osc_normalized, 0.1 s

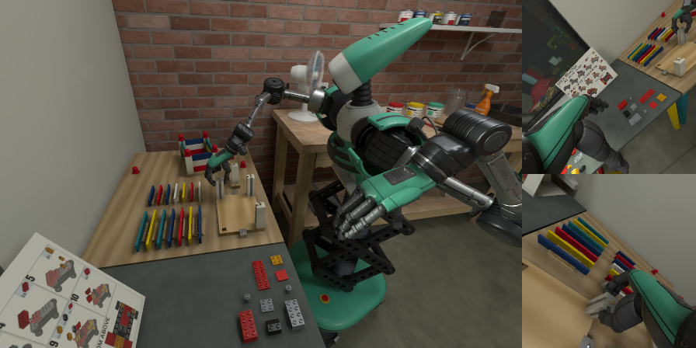R 572 5 856, -2 0 -100, 99 16 -2, 26, tips 15 25 124, 24 66 125, 6 66 125, -10 42 56, -22 42 51. L 233 483 1068, 0 1 -100, -100 -1 0, 96, tips 15 12 123, 21 -106 124, 4 -106 125, -13 -107 122, -28 -104 102. Base. Camera 468 820 1385, -6 -85 -52, -100 6 3

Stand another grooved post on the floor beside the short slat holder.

[0.000, 0.000, 0.000, 0.000, 0.000, 0.000, 0.39, 0.000, -0.017, 0.002, 0.000, 0.009, 0.001, 0.000, 0.008, 0.001, 0.000, 0.000, 0.000, 0.000, 0.000, 0.000, 0.000, 0.000, 0.000, 0.000, 0.000, 0.000, -1.00, 0.000, 0.000, 0.000, 0.000, 0.000, 0.000, 0.000, 0.000, 0.000, 0.000, 0.000, 0.000, 0.000, 0.000, 0.000, 0.000, 0.000, 0.000]
